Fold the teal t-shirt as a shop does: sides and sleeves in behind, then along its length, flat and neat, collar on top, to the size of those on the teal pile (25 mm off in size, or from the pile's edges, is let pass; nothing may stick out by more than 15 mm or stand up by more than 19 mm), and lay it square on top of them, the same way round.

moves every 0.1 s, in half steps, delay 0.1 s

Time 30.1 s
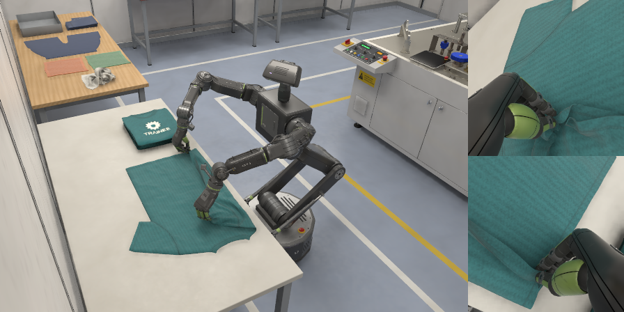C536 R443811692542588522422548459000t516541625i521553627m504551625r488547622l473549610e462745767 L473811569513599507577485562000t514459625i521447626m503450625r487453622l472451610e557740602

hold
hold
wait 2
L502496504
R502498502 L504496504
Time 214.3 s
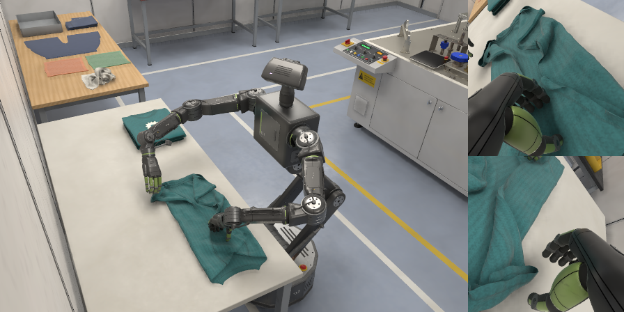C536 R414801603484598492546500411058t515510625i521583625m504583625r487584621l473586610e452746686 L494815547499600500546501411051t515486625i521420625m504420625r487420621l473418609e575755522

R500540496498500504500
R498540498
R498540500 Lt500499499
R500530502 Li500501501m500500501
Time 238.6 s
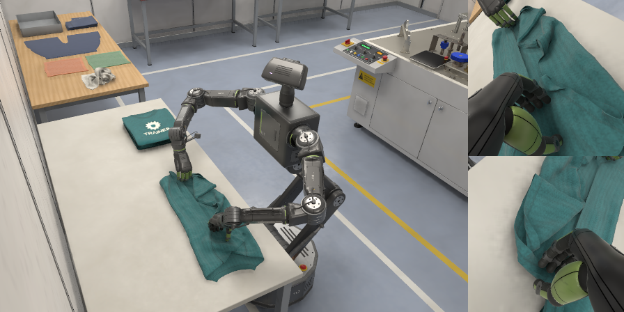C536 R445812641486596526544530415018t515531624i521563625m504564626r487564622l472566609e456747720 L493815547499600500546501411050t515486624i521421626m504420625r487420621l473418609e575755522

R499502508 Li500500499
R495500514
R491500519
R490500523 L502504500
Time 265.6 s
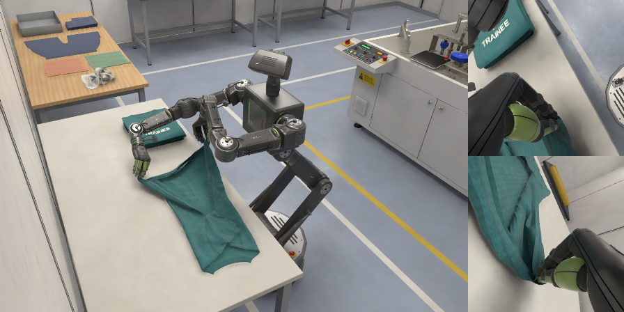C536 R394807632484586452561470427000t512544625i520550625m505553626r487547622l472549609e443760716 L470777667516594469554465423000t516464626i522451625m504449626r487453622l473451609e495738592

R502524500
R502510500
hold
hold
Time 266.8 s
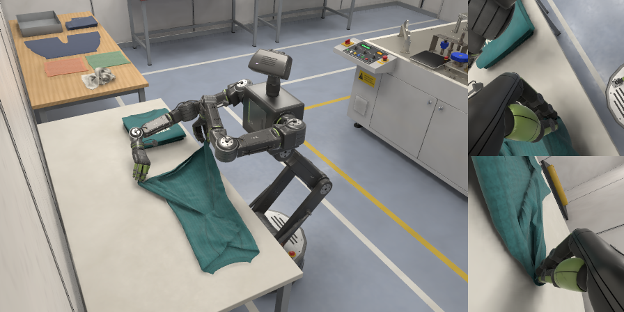C536 R394812632485585450560468427000t512544625i520550625m505553626r487547622l472549609e444763713 L470777667516594469554465423000t516464626i522451625m504449626r487453622l473451609e495738592

R502496502t503489500i501511501m500508500r500511500l499517501
R500496504t503487499i500513500m500509500r500514501l500512500
R498494506t503487499i500511499m500507500r500509500
R497490510t501494499i500505499m500503500l501502499
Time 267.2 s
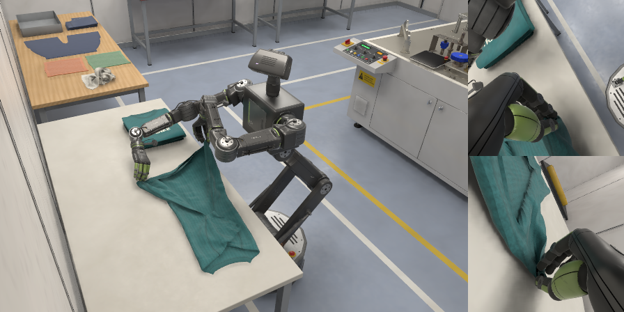C536 R393812633485585450560468427011t515534624i521560625m504561625r487561622l472564610e444763713 L470777667516594469554465423000t516464626i522451625m504449626r487453622l473451609e495738592

R495486514502502500500t500498500i500501500
R495478514506502502500m500499500
R497472512506500504500t500501501
R502466506508500503500t500501500
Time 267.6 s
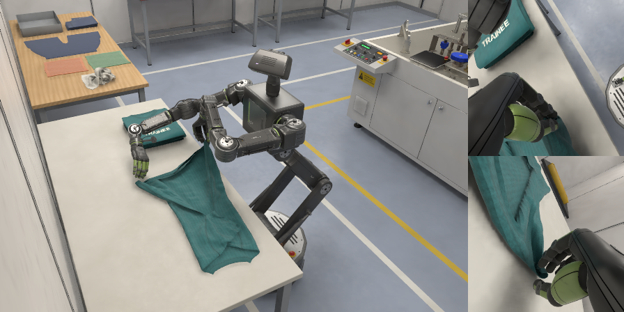C536 R391809636484586452560470426017t515530624i521563625m504563625r487563622l472565609e443761715 L470777667516594469554465423000t516464626i522451625m504449626r487453622l473451609e495738592

R510462501510500503500
R516454499512496505500
R520450500514494505500
R526452500516492505500
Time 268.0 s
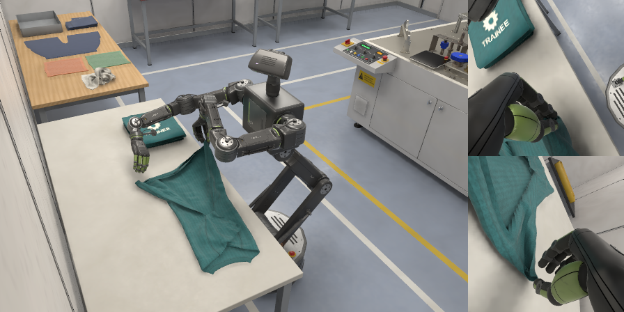C536 R393800637482589459562478425016t515531624i521563625m504562625r487563622l472565609e441757719 L470777667516594469554465423000t516464626i522451625m504449626r487453622l473451609e495738592

R528456500516490505500
R528464498516490505500
R530476498516490505500
R536486497516488503500
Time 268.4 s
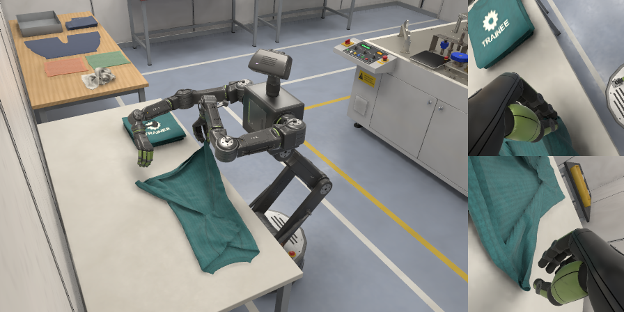C536 R398792637481593469568490427016t515531624i521563625m504562625r487563622l472565609e440750721 L470777667516594469554465423000t516464626i522451625m504449626r487453622l473451609e495738592

R542494495518488501500
R549496490518486501500
R557498490518484499500
R561496489518484497500
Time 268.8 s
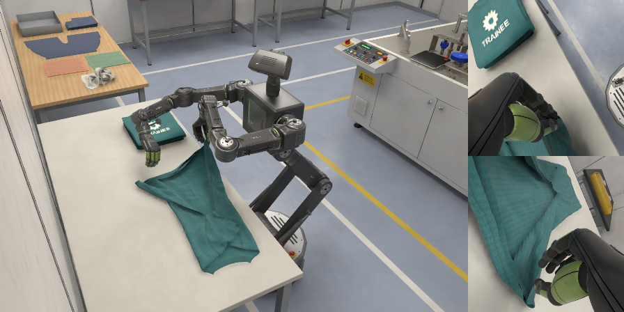C536 R408792636482596480575500434016t515531624i521563625m504562625r487563622l472565609e439746720 L470777667516594469554465423000t516464626i522451625m504449626r487453622l473451609e495738592

R565496487516482497500
R563498487516482495500
R559498487514484495500
R551496488510488495500
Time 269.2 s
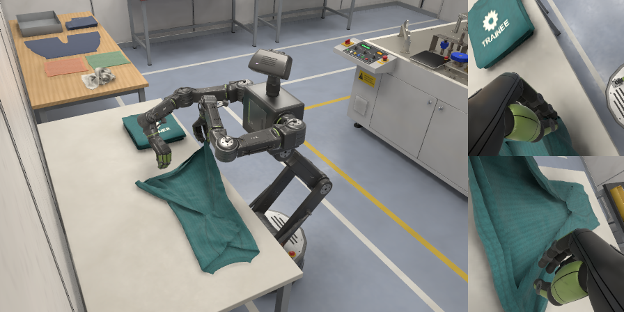C536 R421792635487599490583505445016t515531624i521563625m504562625r487563622l472565609e439744717 L470777667516594469554465423000t516464626i522451625m504449626r487453622l473451609e495738592

R544498493510488497500
R536500493508490497500
R530504496506492498500
R524510496506494498500
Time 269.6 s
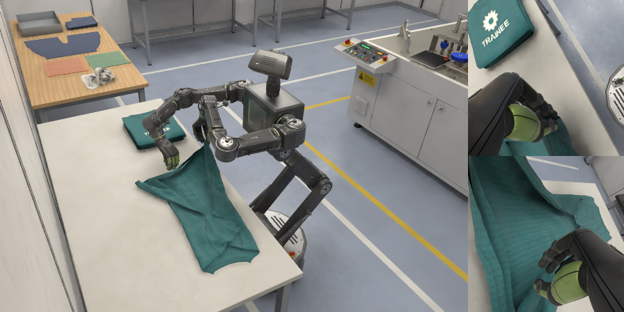C536 R430792633490599495588507452016t515531624i521563625m504562625r487563622l472565609e439744713 L470777667516594469554465423000t516464626i522451625m504449626r487453622l473451609e495738592

R520512496506496500500
hold
R506500500500498500500
R502498500
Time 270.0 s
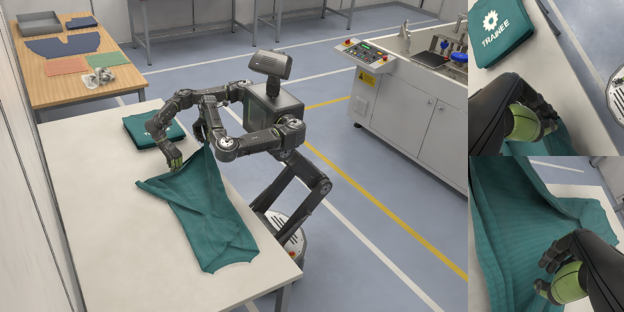C536 R433794633490599498589508455016t515531624i521563625m504562625r487563622l472565609e440744712 L470777667516594469554465423000t516464626i522451625m504449626r487453622l473451609e495738592

hold
R504498500t500493500i500506500m500507500r500507500l500507500
R508500499504502502500t500481500i500518500m500519500r501517500l500515501 L504498500
R514504501508504505500t500482500i500518500m500518500r501515500l500515500
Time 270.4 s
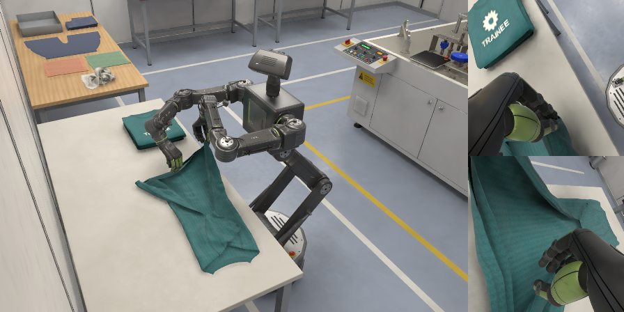C536 R433794633490600498589508455024t515528624i521566625m504566625r487567622l472569609e440745711 L470777667516594469554465423000t516464626i522451625m504449626r487453622l473451609e495738592

R520506502511504509500r500512500l501510499 L506498502
R525510506515504511500i500504500l500506499 L508498501
R527514506517504511500 L508498499
R525516506519506511500 L508498499
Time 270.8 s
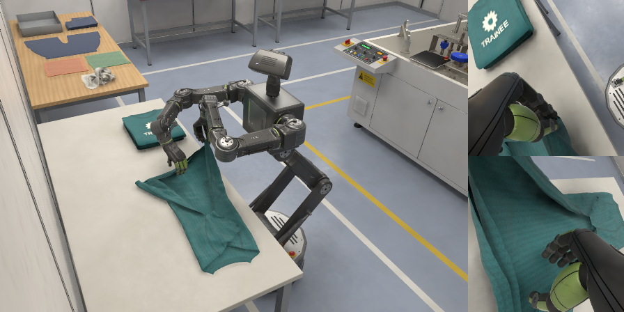C536 R437796635484598508587518454054t515512624i521582625m504581625r487582622l473583609e439743711 L471777668516594469554465423000t516464626i522451625m504449626r487453622l473451609e495738592

R521518506519506511500 L508498499
R518520505519506511500 L508498501
R514522505519506509500 L510498501
R511524507517506509500 L510498501
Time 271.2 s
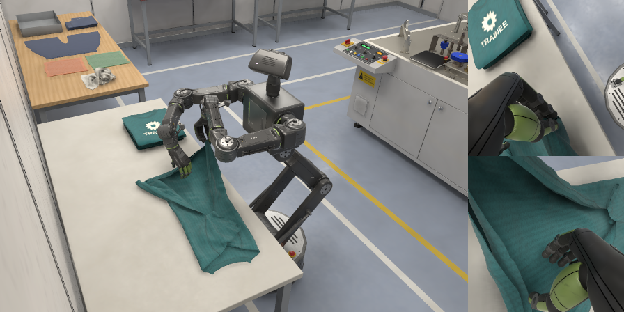C536 R440801637476594523583532454055t515512624i521582625m504582625r487582622l472584609e440742708 L472778668516594469554465423000t516464626i522451625m504449626r487453622l473451609e495738592

R509526507517506509500 L508498499
R509526507517504509500 L508498499
R505524510513504507500
R501520514508504503500
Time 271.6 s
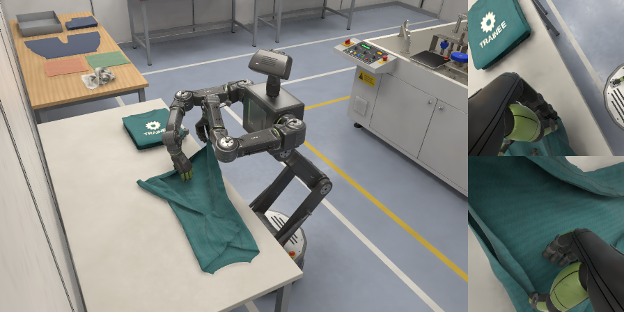C536 R441807639471589535579543456055t515512624i521582625m504582625r487582622l472584609e441742704 L474778668516594469554465423000t516464626i522451625m504449626r487453622l473451609e495738592

R495514518504502502500
R494510523 L502498502
R492504525
R492500527
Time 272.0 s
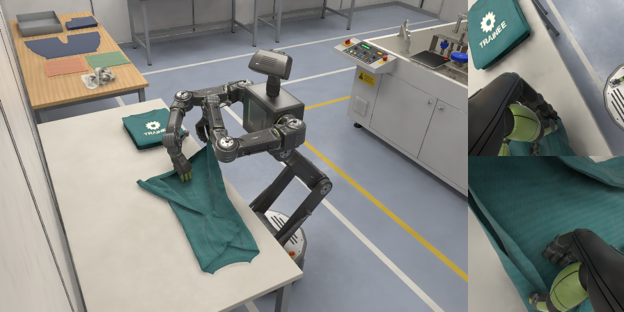C536 R440810643471588538577545456055t515512624i521582625m504582625r487582622l472584609e440744705 L474778668516594469554465423000t516464626i522451625m504449626r487453622l473451609e495738592

R490496527
R490496525
R491498519e497492514
R493498513 Le500492496
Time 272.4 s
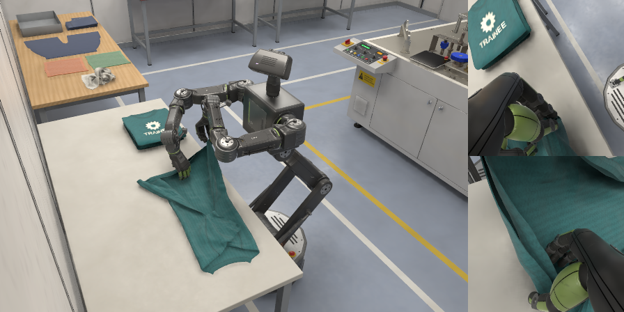C536 R437810649471588538578545456055t515512624i521582625m504582625r487582622l472584609e440744711 L474778668516594469554465423000t516464626i522451625m504449626r487453622l473451609e495738592

R498496506
R502496502
hold
hold
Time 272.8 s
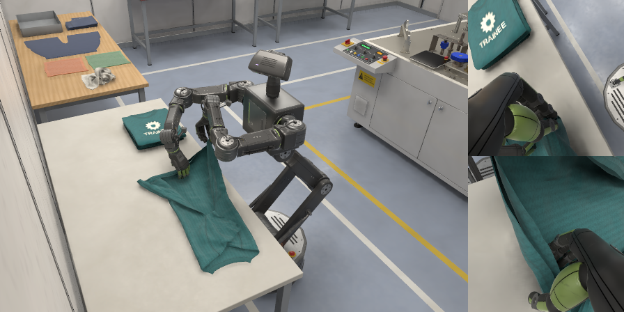C536 R436810650471588538577545455055t515512624i521582625m504582625r487582622l472584609e439743712 L474777668516594469554465423000t516464626i522451625m504449626r487453622l473451609e495737592

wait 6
R500498504
R497498510498500500500 L502500500
R495498518496502500500 L498502500
R494498523494504500500 L496504502
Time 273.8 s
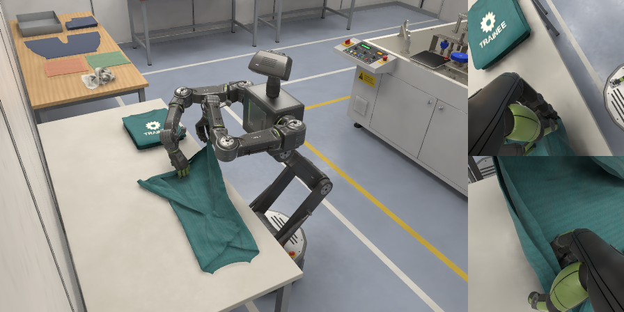C536 R436810651471588538578545455055t515512624i521582625m504582625r487582622l472584609e439743714 L474778668516594469554465423000t516464626i522451625m504449626r487453622l473451609e495737592

R492498525494502500500 L496506504
R492498525494502500500 L496508502
R492498523494504500500 L496508502498500498500e498496502
R492496523494504500500 L496508502e498490506
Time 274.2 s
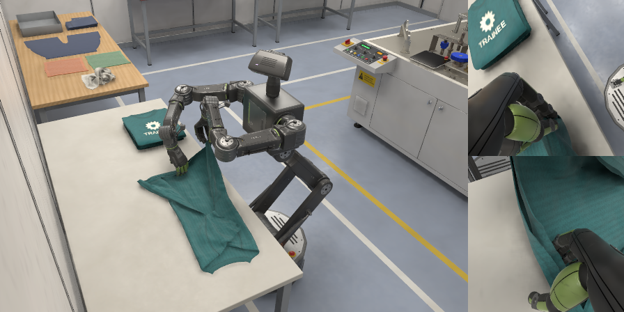C536 R434810656472590534577543452055t515512624i521582625m504582625r487582622l472584609e439743721 L472779669516594469554465423000t516464626i522451625m504449626r487453622l473451609e495738593

R490498523494504500500 L494508504e498488504
R490498523492506499500 L494508504498500500500e498488504
R490500523490508497500 L492510505e497484510
R492502525490508497500 L492512505e497490510
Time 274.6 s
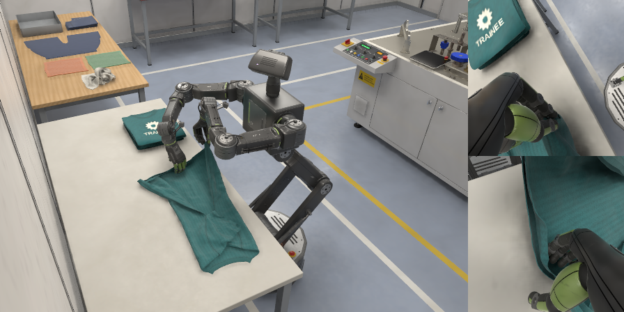C536 R431810661473592530575539447055t515512624i521582625m504582625r487582622l472584609e439743728 L471782670517593467553463424000t516464626i522451625m504449626r487453622l473451609e495735594

R492500525490506497500 L492512505498500498500e497492510
R490498523490506499500 L492510505e497490510
R490500521492506497500 L492512503e497496510
R490500523492506495500 L492510503498500500500
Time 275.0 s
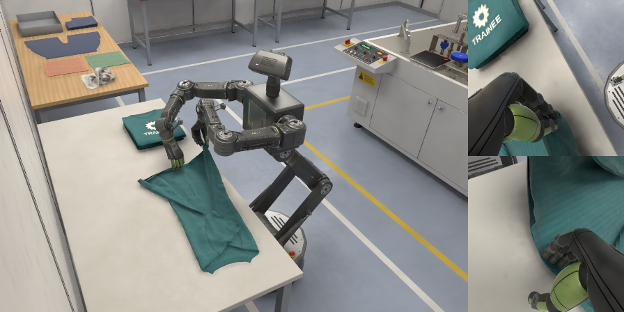C536 R429811666477594524572533440055t515512624i521582625m504582625r487582622l472584609e441744737 L468785671518592466553462424000t516464626i522451625m504449626r487453622l473451609e494733596

R490500523492508495500 L494510502
R490500523492508497500 L494510502
R490500523492508497500 L494510502
R492502523492508495500 L494510502498500500500
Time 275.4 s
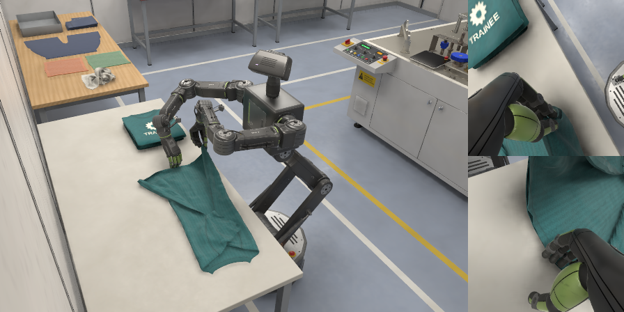C536 R426812671482597519570526434055t515512624i521582625m504582625r487582622l472584609e443745744 L466788671518592465553461425000t516464626i522451625m504449626r487453622l473451609e493733598

R493502519494506494500 L496508502
R497500512496504496500 L498504500
R498498506
hold
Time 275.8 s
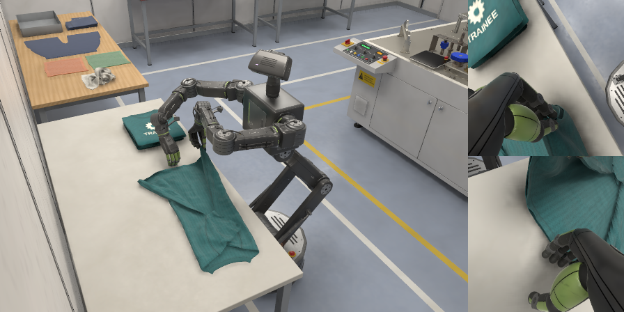C536 R424812675487598515568520429055t515512624i521582625m504582625r487582622l472584609e444746748 L465790672518591464553460425000t516464626i522451625m504449626r487453622l473451609e493734599

hold
L502498500
hold
R504496500t500502500r500498500l500498500 L502498500500500498500
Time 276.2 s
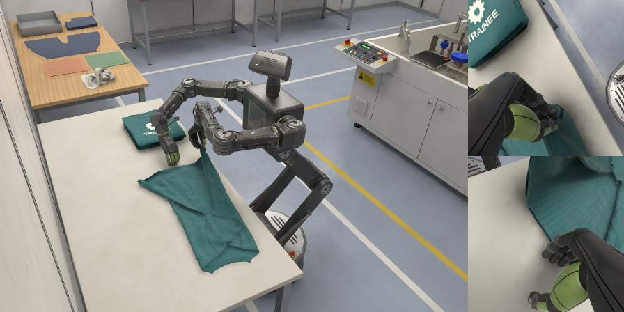C536 R424812676487598515568520429055t515512624i521582625m504582625r487582622l472584609e444746749 L464790672518592464553460425000t516464626i522451625m504449626r487453622l473451609e493734599

R502486500496500500500t500507500i500497500m500499500
R498474500492502499500t500502500m500498500 L502498500500498500500
R492460499488504497500t500507500i500496500 L498498500500494500500
R484452495486506497500t500498500i500499500 L496500500500492498500
